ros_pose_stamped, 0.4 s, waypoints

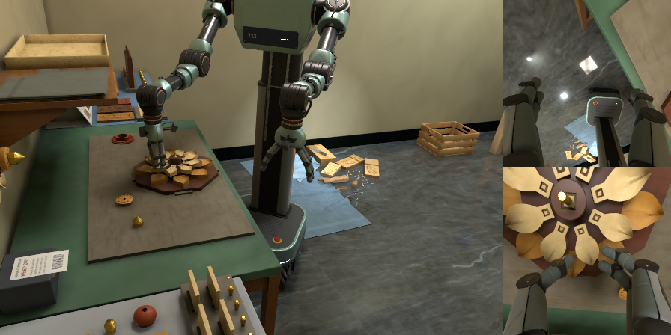R 639 -230 84, 0 0 -100, 66 75 0, 37, tips 0 -28 145, 12 29 147, -12 24 145. L 656 237 160, 0 0 -100, 0 -100 0, 126, tips 0 75 145, 12 -74 147, -12 -74 147. Base. Camera 1688 456 720, -84 -27 -47, -33 94 5
right_pose: {position: {x: 0.6386, y: -0.2301, z: 0.0839}, orientation: {x: -0.354, y: -0.935, z: -0.001, w: 0.001}}
right_gripper: {position: 0.0373}
right_thumb: {thumb_x: 0.0000, thumb_y: -0.0279, thumb_z: 0.1454}
right_index: {index_x: 0.0115, index_y: 0.0289, index_z: 0.1468}
right_middle: {middle_x: -0.0115, middle_y: 0.0240, middle_z: 0.1455}
left_pose: {position: {x: 0.6562, y: 0.2372, z: 0.1604}, orientation: {x: -1.000, y: 0.000, z: 0.001, w: 0.000}}
left_gripper: {position: 0.1261}
left_thumb: {thumb_x: 0.0000, thumb_y: 0.0751, thumb_z: 0.1454}
left_index: {index_x: 0.0115, index_y: -0.0741, index_z: 0.1465}
left_middle: {middle_x: -0.0115, middle_y: -0.0741, middle_z: 0.1465}
base: {forward: 0.0000, left: 0.0000, turn_left: 0.000}

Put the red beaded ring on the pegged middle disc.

right_pose: {position: {x: 0.6385, y: -0.2296, z: 0.0906}, orientation: {x: -0.358, y: -0.934, z: 0.000, w: 0.001}}
right_gripper: {position: 0.0396}
right_thumb: {thumb_x: 0.0000, thumb_y: -0.0290, thumb_z: 0.1454}
right_index: {index_x: 0.0115, index_y: 0.0279, index_z: 0.1468}
right_middle: {middle_x: -0.0115, middle_y: 0.0271, middle_z: 0.1464}
left_pose: {position: {x: 0.6559, y: 0.2366, z: 0.1605}, orientation: {x: -1.000, y: 0.000, z: 0.001, w: 0.000}}
base: {forward: -0.0003, left: 0.0002, turn_left: 0.000}
